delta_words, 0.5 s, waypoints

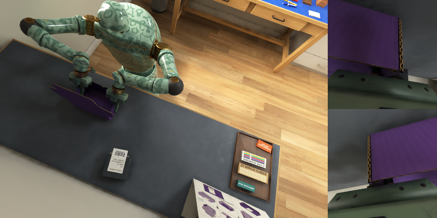R -406 926 466, -20 81 -55, 93 -1 -36, 9. L -197 922 370, -23 79 -57, 93 1 -36, 9. Base. Camera 1780, 10 92 38, 99 -10 0

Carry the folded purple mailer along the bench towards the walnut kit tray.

R right 2 tipnear 1 close 3 L down 1 away 1 tipaway 1 close 3 B500632500
